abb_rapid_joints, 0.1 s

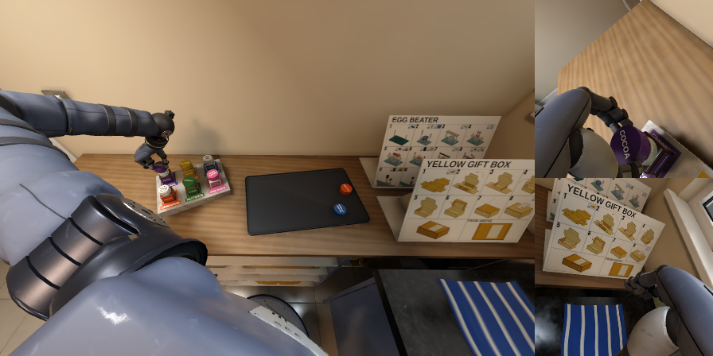R joints 58 105 -32 132 -86 73 -146, 379 -381 370, 0 0 -100, 100 0 0, 96, tips 15 -12 123, 21 106 124, 4 106 125, -13 107 122, -28 104 102. L joints 14 103 -47 99 68 -80 137, 283 668 124, 1 1 -100, 57 -82 0, 37, tips 14 -20 124, 23 -71 125, 6 -72 125, -10 -42 56, -22 -42 51. Torso joints 838. Base. Head 34 50. Camera 114 42 634, 53 35 -77, 55 -83 0
T_ROB_R: MoveAbsJ [58.2,105.0,-32.4,131.6,-86.3,73.0,-145.8], vmax, fine, tool0;
T_ROB_R: g_MoveTo 96.0;
T_ROB_R: Set_thumb [14.9,-12.0,123.1];
T_ROB_R: Set_index [21.1,105.6,124.2];
T_ROB_R: Set_middle [4.0,106.3,125.3];
T_ROB_R: Set_ring [-12.5,106.7,121.6];
T_ROB_R: Set_little [-28.2,104.4,102.2];
T_ROB_L: MoveAbsJ [13.5,103.1,-46.9,99.3,68.2,-79.9,136.8], vmax, fine, tool0;
T_ROB_L: g_MoveTo 37.2;
T_ROB_L: Set_thumb [14.1,-19.7,124.3];
T_ROB_L: Set_index [23.4,-71.5,125.4];
T_ROB_L: Set_middle [6.2,-72.1,125.2];
T_ROB_L: Set_ring [-10.0,-42.5,56.1];
T_ROB_L: Set_little [-21.9,-42.0,51.1];
Set_torso [837.9];
Set_base [0.0,0.0,0.0];
Set_head [33.5,50.4];

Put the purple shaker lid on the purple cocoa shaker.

T_ROB_R: MoveAbsJ [58.2,105.0,-32.5,131.6,-86.3,72.9,-145.8], vmax, fine, tool0;
T_ROB_L: MoveAbsJ [13.3,103.0,-47.7,99.7,67.2,-78.7,138.3], vmax, fine, tool0;
T_ROB_L: g_MoveTo 22.6;
T_ROB_L: Set_thumb [16.2,-48.6,116.4];
T_ROB_L: Set_index [21.8,-57.6,122.2];
T_ROB_L: Set_middle [5.9,-56.7,120.2];
T_ROB_L: Set_ring [-10.4,-41.9,56.6];
T_ROB_L: Set_little [-21.5,-42.1,51.3];
